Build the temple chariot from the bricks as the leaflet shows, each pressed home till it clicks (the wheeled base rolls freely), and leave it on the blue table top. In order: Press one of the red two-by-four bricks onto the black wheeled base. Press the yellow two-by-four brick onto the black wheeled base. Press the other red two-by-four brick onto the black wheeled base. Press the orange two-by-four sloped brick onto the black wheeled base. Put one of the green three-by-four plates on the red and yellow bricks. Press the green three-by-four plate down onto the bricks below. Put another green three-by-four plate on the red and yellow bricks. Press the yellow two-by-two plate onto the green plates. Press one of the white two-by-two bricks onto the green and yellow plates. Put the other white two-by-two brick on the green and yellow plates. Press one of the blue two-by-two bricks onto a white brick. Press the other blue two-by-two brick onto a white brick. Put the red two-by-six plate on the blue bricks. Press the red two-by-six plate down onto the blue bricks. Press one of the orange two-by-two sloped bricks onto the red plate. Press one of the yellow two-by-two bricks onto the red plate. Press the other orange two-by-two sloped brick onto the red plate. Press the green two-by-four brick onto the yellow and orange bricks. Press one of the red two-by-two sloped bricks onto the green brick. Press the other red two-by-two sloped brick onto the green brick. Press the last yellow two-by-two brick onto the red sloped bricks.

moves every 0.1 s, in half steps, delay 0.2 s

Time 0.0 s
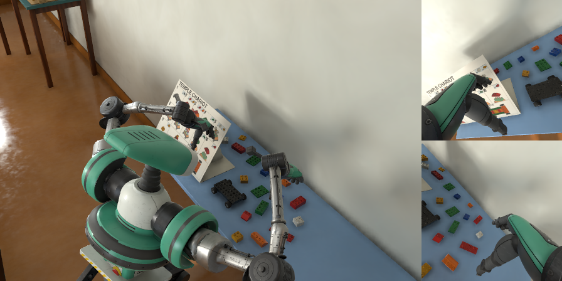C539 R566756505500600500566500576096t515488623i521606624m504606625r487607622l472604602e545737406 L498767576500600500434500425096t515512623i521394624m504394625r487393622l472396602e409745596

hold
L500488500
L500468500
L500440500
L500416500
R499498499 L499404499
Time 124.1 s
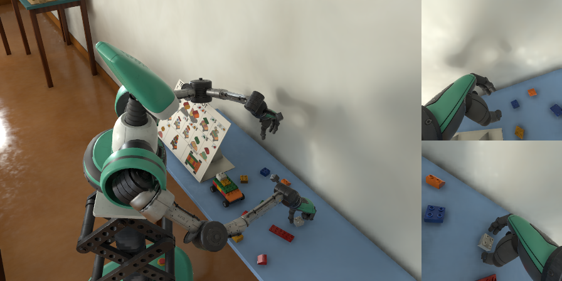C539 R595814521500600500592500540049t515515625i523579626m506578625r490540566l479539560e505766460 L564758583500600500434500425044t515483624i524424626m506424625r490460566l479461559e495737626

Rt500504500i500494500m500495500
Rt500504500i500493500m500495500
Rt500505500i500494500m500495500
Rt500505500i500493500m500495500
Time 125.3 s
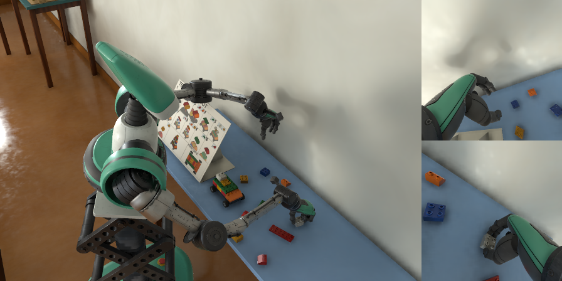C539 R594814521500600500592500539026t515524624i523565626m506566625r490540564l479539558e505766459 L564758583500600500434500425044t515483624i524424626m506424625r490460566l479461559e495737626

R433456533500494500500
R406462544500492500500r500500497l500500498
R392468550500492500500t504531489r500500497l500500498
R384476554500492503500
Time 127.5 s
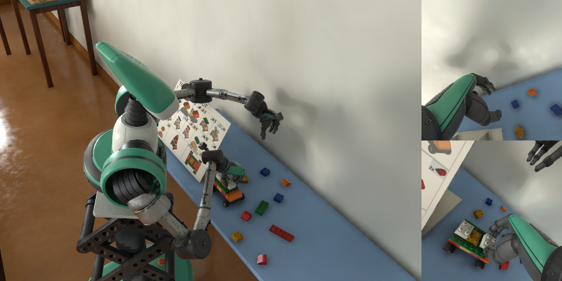C539 R528798553500600500584499554025t515525624i524565626m506566625r490542556l478542551e492779460 L564758583500600500434500425044t515483624i524424626m506424625r490460566l479461559e495737626

R499508504500506500500
R499510504500506500500
R499506504
R499504504500502500500
hold
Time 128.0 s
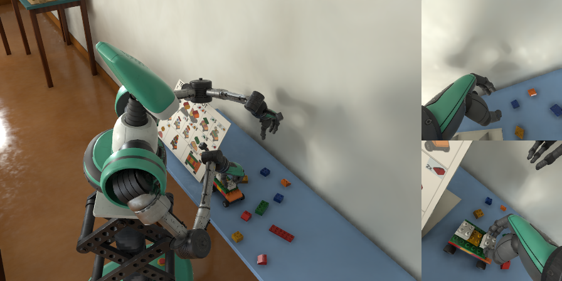C539 R528800553500600500586500551025t515525624i524565626m506566625r490542556l478542551e492780461 L564758583500600500434500425044t515483624i524424626m506424625r490460566l479461559e495737626

R499504502
Rt505531489i497482494r500501499
R497504497
R495504496
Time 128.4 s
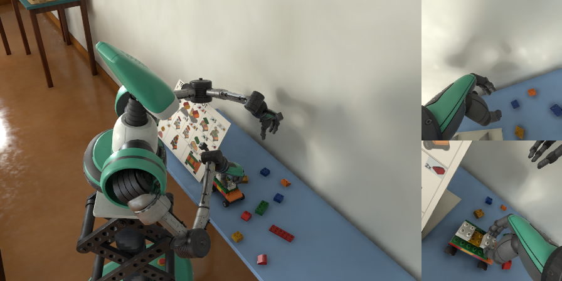C539 R528800554500600500586499550025t515525624i524565626m506566625r490542556l478542551e491780461 L564758583500600500434500425044t515483624i524424626m506424625r490460566l479461559e495737626

R497506497
R500508500
R500514500
R501520498
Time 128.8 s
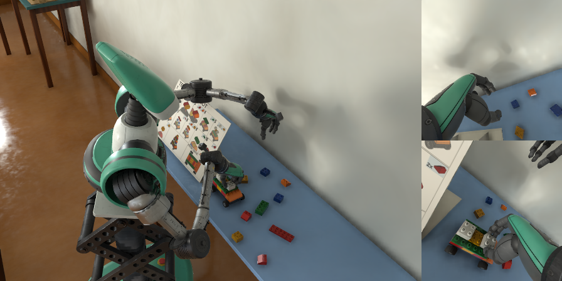C539 R527801554501600501586499550025t515525624i523565626m506566625r490543555l478542551e491780461 L564758583500600500434500425044t515483624i524424626m506424625r490460566l479461559e495737626

R501522498
R500522497
R501524498
R501522498t503531489i498483494
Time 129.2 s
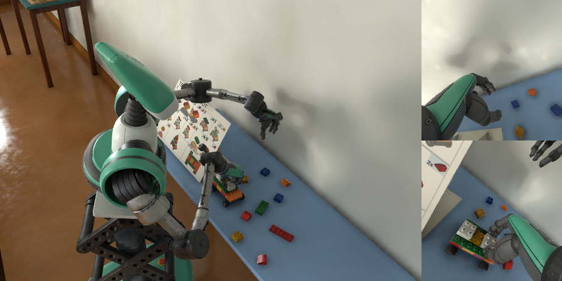C539 R527802554501600501586499551025t515525624i523565626m506565625r490543555l478542551e491780461 L564758582500600500434500425044t515483624i524424626m506424625r490460566l479461559e495737626

R501516496
R501508496
hold
R500506500
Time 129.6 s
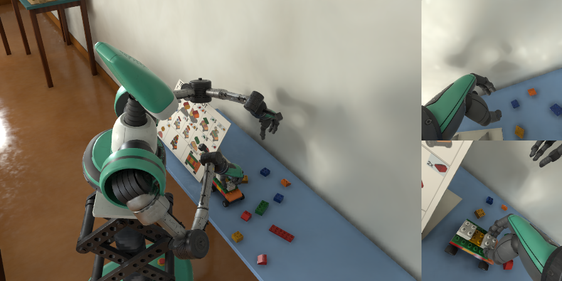C539 R527802554501600501586499551025t515524624i523565626m506565625r490543555l478542551e491780461 L564758583500600500434500425044t515483624i524424626m506424625r490460566l479461559e495738626

hold
hold
hold
hold
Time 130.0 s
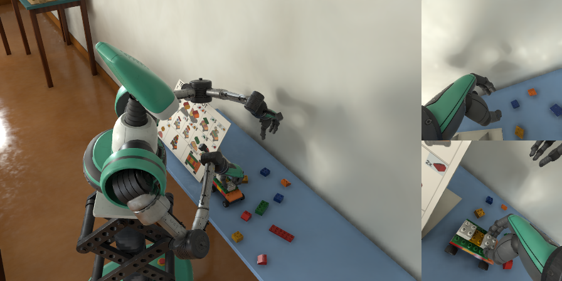C539 R527802554500600501586499550025t515524624i523564626m506565625r490543555l478542551e491780461 L564758583500600500434500425044t515483624i524424626m506424625r490460566l479461559e495737626

Rt503530490m500487495
Rt501515497i499492498m500494498
R500504497t500499500i500501500m499500500
R500502497m500501500
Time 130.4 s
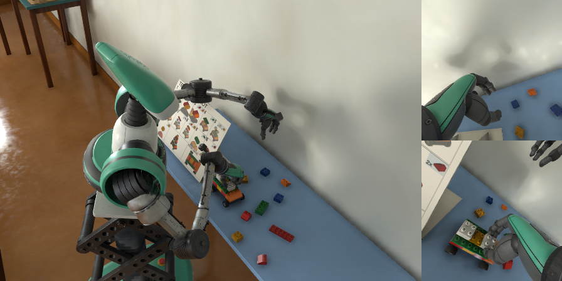C539 R527802554501600501586499550026t515524624i523564626m506565625r490543555l478542551e491780461 L564758583500600500434500425044t515483624i524424626m506424625r490460566l479461559e495737626

R498498499t500499500i500502500m500502500
R500486500t500499500i500502500m500502500
R504470501t500497500i500503500m500503500e516488503
R527456499500494500500t500493500i500510500m500508500r500499502l500500502
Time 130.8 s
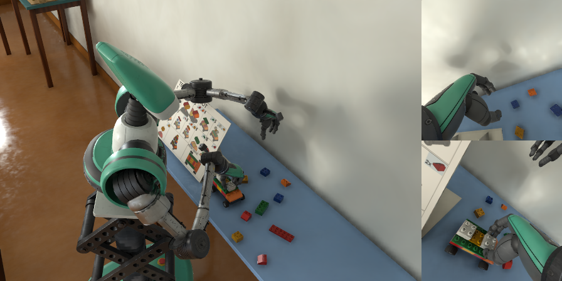C539 R527801554500600500586500550031t515522624i523567626m506568625r490543555l478542551e491780461 L564758583500600500434500425044t515483624i524424626m506424625r490460566l479461559e495737626

R552456497500486500500t500488499i500514499m500514500r500498506l501498505
R585480496499478502500t500491500i500513499r500499504l501497506
R605510494499474502500r500499506l500499503
R616532493502472501500r500499505l500500502
